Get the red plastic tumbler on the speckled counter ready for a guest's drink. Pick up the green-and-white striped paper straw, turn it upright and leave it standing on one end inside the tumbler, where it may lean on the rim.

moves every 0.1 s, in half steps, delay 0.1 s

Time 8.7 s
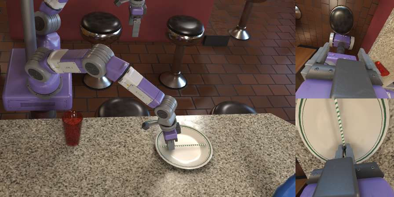C540 R562776501525597505518500402008e482692521 L512714618500600500517500402094e444660650

hold
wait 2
R498482501
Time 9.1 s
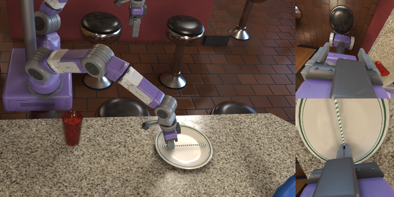C540 R562776501525597505518500402005e482692521 L512714618500600500517500402094e444660650

R496462502501502502500
R492448501508510503500
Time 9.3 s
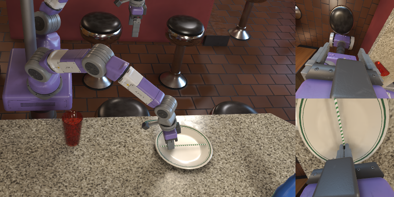C540 R562774501525597505518500402005e481691521 L512714618500600500517500402094e444660650

R487444501515518504500
R485450500518522507500
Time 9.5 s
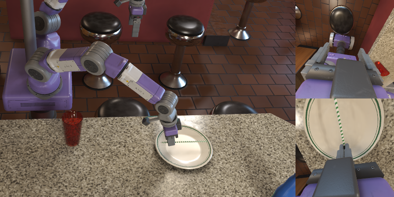C540 R561769501525597506515503401005e480689522 L512714618500600500517500402094e444660650

R482456503521524508500
R481460506524526509500
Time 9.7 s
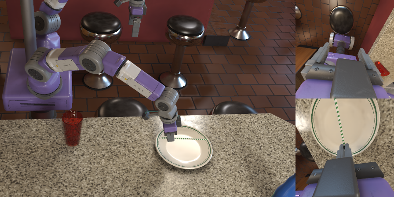C540 R560763501523597511506510401005e479688521 L512714618500600500517500402094e444660650

R480460504525528509500
R477460503525528509500
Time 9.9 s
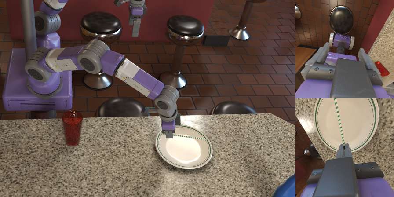C540 R558758502521596517496519402005e478687520 L512714618500600500517500402094e444660650

R475460502524526509500
R473460503524526509500
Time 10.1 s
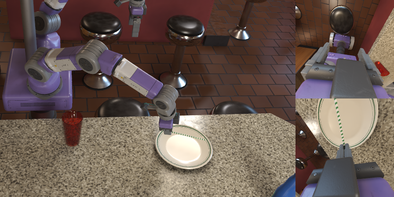C540 R555754502521595524485528405005e476686519 L512714618500600500517500402094e444660650

R471460504524528509500
R469460505524528509500
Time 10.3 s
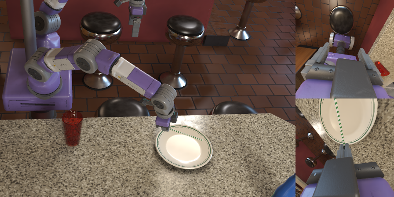C540 R552750502520593531474535410005e474685518 L512714618500600500517500402094e444660650

R467462504524526509500
R466462502524526509500
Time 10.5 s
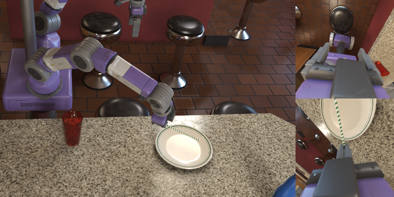C540 R549745503521591537463542417005e472683517 L512714618500600500517500402094e444660650

R466462502524526509500
R464462502524526509500
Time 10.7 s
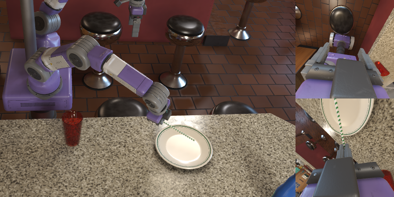C540 R545741503522588543454548425005e468681516 L512714618500600500517500402094e444660650

R461462501524528509500
R460464502524528509500
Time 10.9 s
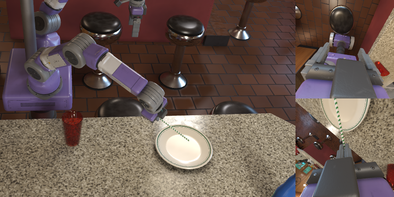C540 R541737503523584548445552435005e465678515 L512714618500600500517500402094e444660650

R460464502525526507500
R459464500525526507500
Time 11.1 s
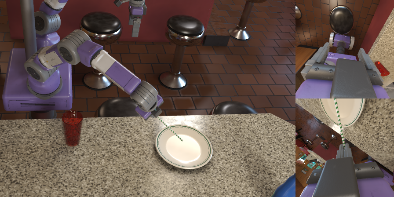C540 R537732504526581553436556446005e461675515 L512714618500600500517500402094e444660650

R457466501524526509500
R455466502524526509500
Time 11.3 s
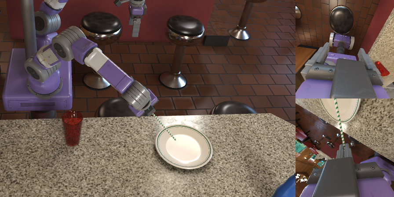C540 R532728504530576557430559459005e456672515 L512714618500600500517500402094e444660650

R454466500524528509500
R454468500524528509500
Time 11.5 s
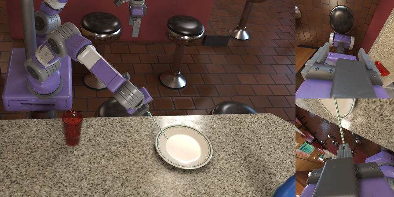C540 R527725504533572561425559471005e451669516 L512714618500600500517500402094e444660650

R454470498524526509500
R452470499524526509500
